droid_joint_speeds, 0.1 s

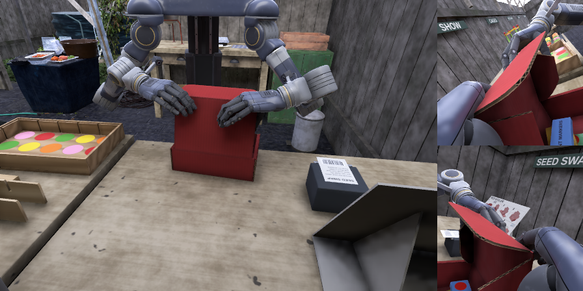R joints 87 37 -91 127 73 -47 -4, 413 -74 179, 22 64 -73, 74 38 56, 78, tips 15 0 124, 21 93 125, 4 94 126, -13 93 122, -28 95 107. L joints 39 50 -51 84 102 -84 -53, 474 64 159, -8 -50 -86, -11 87 -49, 78, tips 15 0 125, 21 -94 125, 4 -94 125, -12 -94 121, -28 -93 108. Torso joints 508. Base. Camera 1084 -46 445, -87 9 -49, 9 100 2

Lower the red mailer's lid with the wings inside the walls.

[-0.08, 0.03, 0.05, 0.03, -0.08, -0.01, 0.03, 0.21, 0.000, 0.000, 0.000, 0.000, 0.000, 0.000, 0.000, 0.000, 0.000, 0.000, 0.000, 0.000, 0.000, 0.000, 0.000, 0.04, -0.05, 0.04, 0.01, 0.06, -0.01, -0.01, 0.21, 0.000, 0.000, 0.000, 0.000, 0.000, 0.000, 0.000, 0.000, 0.000, 0.000, 0.000, 0.000, 0.000, 0.000, 0.000, 0.000, 0.000, 0.000, 0.00]
